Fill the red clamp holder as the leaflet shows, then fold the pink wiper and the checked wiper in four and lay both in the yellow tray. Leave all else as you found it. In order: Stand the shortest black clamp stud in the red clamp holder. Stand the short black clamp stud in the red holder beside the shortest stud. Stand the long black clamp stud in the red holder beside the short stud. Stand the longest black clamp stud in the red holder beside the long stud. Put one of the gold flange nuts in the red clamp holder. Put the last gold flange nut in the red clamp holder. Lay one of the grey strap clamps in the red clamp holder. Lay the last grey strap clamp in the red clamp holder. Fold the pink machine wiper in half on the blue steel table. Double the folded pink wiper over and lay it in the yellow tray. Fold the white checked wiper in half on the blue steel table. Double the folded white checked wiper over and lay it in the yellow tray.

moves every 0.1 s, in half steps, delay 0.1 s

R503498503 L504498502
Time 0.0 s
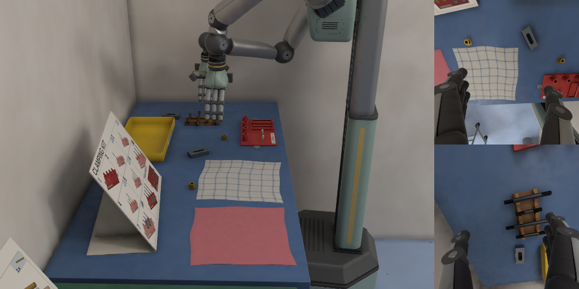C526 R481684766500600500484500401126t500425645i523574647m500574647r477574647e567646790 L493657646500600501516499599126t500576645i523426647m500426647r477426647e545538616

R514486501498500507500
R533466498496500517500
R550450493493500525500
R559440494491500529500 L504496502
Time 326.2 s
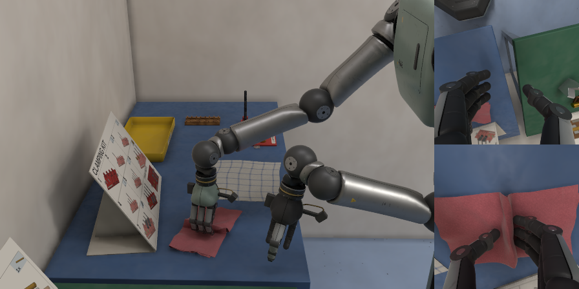C526 R486710546499600498465498406019t500482642i523519645m500519645r477519645e567629578 L531688490478597491472485405055t500537645i523464646m500464646r477464647e624656481

Rt500505499m500496500r500496500
Rt500504499i500496500m500496500r500496500
Rt500504499
Ri500497500m500497500r500497500
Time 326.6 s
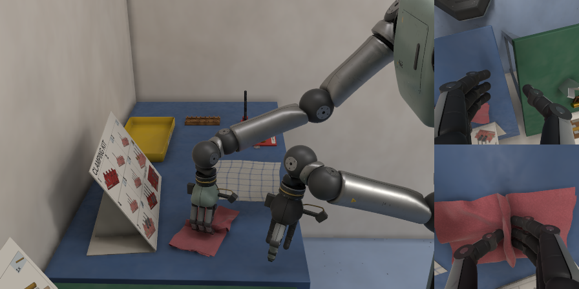C526 R486710546498600497465497406008t500487641i523514644m500514644r477514644e567629578 L531688490478597491472485405055t500537645i523464646m500464646r477464647e624656481

Rt500504499i500497500
Rt500503500m500498501r500498501
hold
Rt500503500i500498501m500498501r500498501
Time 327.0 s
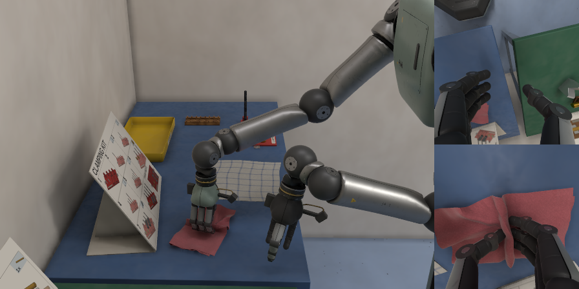C526 R486710546498600497465497406004t500490641i523512644m500512644r477511644e567629578 L531688490478597491472485405055t500537645i523464646m500464646r477464647e624656481

Rt500504499i500497500m500497500r500498500
Rr500497500
Rt500504499i500497500m500497500
Rm500496500
Rr500498500
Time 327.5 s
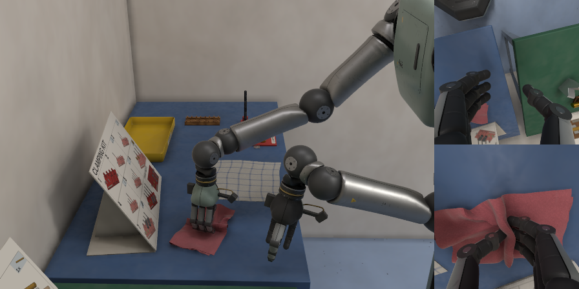C526 R486710546498600497465497406002t500491641i523510644m500511645r477509644e567629578 L531688490478597491472485405055t500537645i523464646m500464646r477464647e624656481

Rt500504499i500498500
Rt500505499r500498500
Ri500498500
Rm500495499r500498499
Rt500505498i500498499r500497499
R508508503 L501500502498510501500
R508504503 L501500502495522504500
R507500502t500505498i500498500 L503498500495526507500
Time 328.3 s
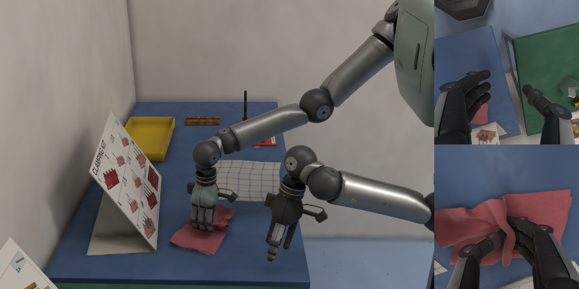C526 R486710546498600497465497406001t500492642i523507644m500511645r477507644e567629578 L531688490477597492469485406055t500537645i523464646m500464646r477464647e624656481

R507496502m500494499 L503498500494528508500
R505488503 L503500500492530507500
R503482503t500505498 L503500500492530507500
R503476500t500506498m500494498r500498500 L503498503494528508500
